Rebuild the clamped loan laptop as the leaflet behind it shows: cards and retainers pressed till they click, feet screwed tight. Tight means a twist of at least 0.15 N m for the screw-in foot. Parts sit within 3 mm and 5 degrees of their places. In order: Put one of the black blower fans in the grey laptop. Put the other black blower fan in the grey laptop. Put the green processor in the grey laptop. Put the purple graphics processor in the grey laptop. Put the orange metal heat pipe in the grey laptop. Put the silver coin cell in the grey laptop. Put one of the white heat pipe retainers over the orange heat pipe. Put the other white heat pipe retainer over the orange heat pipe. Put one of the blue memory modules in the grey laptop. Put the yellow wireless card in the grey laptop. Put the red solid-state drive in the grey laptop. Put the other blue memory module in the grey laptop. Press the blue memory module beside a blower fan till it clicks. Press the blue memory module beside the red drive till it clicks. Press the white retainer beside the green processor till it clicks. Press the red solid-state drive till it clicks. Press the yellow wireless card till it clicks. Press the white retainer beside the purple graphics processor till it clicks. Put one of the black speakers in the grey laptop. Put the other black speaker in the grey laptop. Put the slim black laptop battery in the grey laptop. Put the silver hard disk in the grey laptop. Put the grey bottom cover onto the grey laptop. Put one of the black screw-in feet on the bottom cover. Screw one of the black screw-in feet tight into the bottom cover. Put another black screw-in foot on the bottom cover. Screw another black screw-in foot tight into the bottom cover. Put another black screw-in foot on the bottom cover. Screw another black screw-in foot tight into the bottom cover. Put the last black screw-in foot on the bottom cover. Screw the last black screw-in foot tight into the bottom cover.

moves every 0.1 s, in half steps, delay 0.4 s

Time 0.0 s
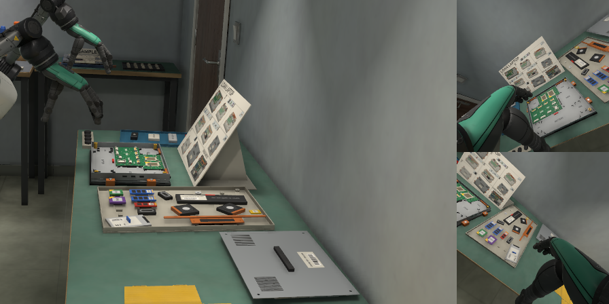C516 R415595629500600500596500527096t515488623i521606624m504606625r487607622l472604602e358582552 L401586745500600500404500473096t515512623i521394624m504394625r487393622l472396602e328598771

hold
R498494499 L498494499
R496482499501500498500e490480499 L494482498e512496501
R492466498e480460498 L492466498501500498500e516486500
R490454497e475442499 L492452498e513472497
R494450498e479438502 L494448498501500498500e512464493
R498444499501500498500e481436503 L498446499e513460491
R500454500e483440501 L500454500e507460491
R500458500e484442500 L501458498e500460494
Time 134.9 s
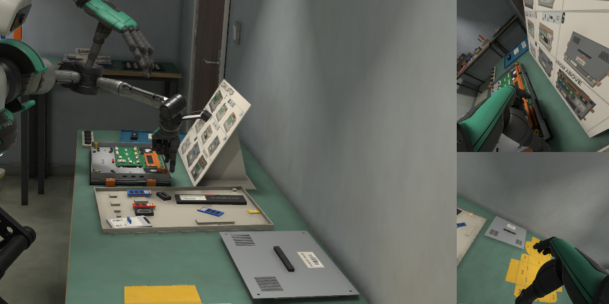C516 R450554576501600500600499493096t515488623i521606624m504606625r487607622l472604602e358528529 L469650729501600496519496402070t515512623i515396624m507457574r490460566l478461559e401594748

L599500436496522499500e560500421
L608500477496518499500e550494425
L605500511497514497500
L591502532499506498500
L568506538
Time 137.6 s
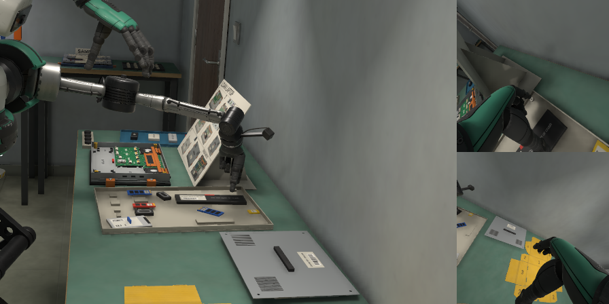C516 R450554576501600500600499493096t515488623i521606624m504606625r487607622l472604602e358529529 L517653703499599490485490402071t515512623i515396624m507457574r490460566l478461559e432595707

hold
hold
L499502502i500499500
hold
Li501499500
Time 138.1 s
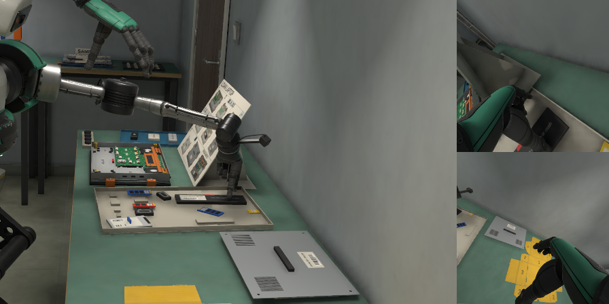C516 R450554576501600500600500493096t515488623i521606624m504606625r487607622l472604602e358529529 L516658704499599490485490402071t515512623i515396624m507457574r490460566l478461559e431598708

Li501499500
hold
hold
hold
L499500498
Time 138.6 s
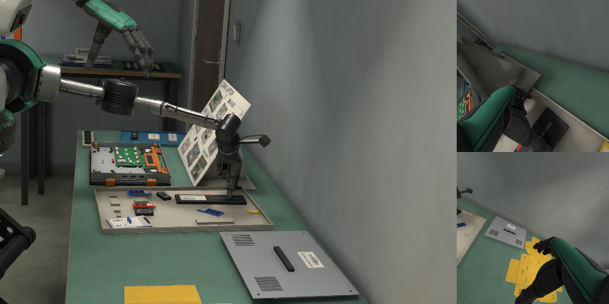C516 R449554576501600500600499493096t515488623i521606624m504606625r487607622l472604602e358529529 L516658704499600490485490402071t515512623i515395624m507457574r490460566l478461559e431598708

L497500497i500501500
L491500495
L487500494
L483500493
L479500492i499501501
L478500490
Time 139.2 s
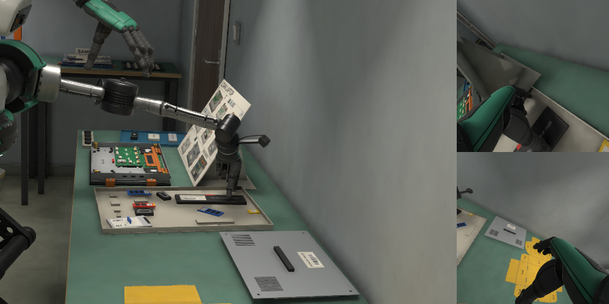C516 R449554576501600500600499493096t515488623i521606624m504606625r487607622l472604602e358529529 L515658704499600490485490402071t515512623i516394624m507457574r490460566l478461559e431598709

L476500489
L473500486e489496524
L471500486i500502500
L469500485
L467502484i500501500
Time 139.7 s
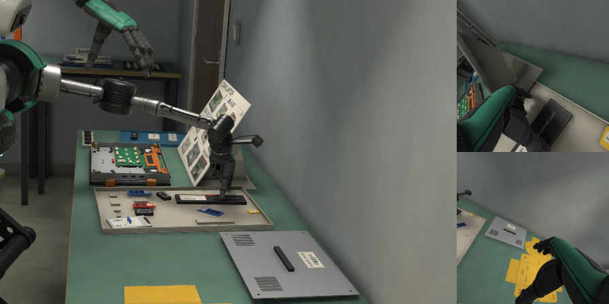C516 R449554576501600500600500493096t515488623i521606624m504606625r487607622l472604602e358529529 L511658702499600490485490402071t515512623i515394623m507457574r490460566l478461559e429599714

L467502484
L465502484i500502501
L465502484i500504501
L465502484i500506502
L468502483i500507502
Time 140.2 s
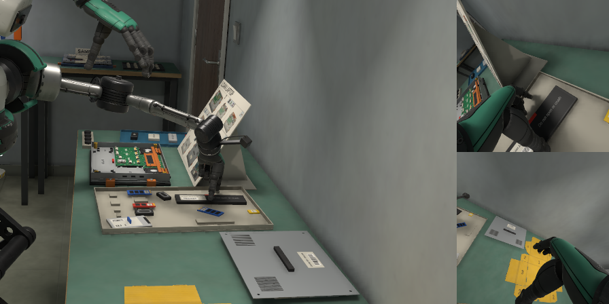C516 R449554576501600500600500493096t515488623i521606624m504606625r487607622l472604602e358529529 L502658698499600490485490402071t515512623i515395623m507457574r490460566l478461559e426599720

L468502483i500508502
L469502485i500508502
L469504485i500507502
L471504486i500506502
L472504488i500506501e493496510
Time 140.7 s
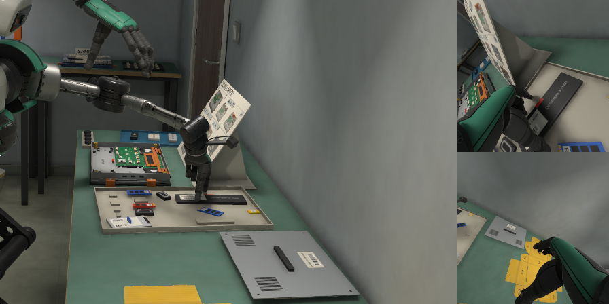C516 R449554576501600500600499493096t515488623i521606624m504606625r487607622l472604602e358529529 L494658694500600491485491402070t515512623i515397624m507457574r490460566l478461559e423600725

L476504489
L480506488i500504500
L484506491i500502500
L486506492
L491506495
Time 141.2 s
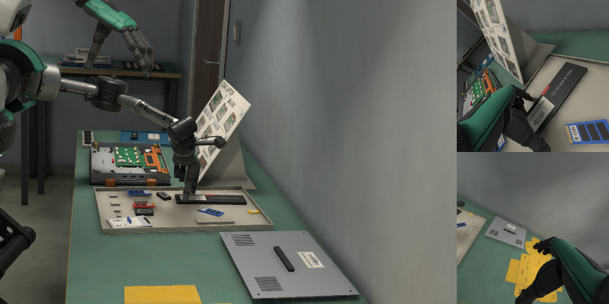C516 R449554576501600500600499493096t515488623i521606624m504606625r487607622l472604602e358529529 L485658690500600491485491402067t515512623i515404626m507457574r490460566l478461559e421600727

L494506498
Li500503501
hold
Li499504501
L500506500
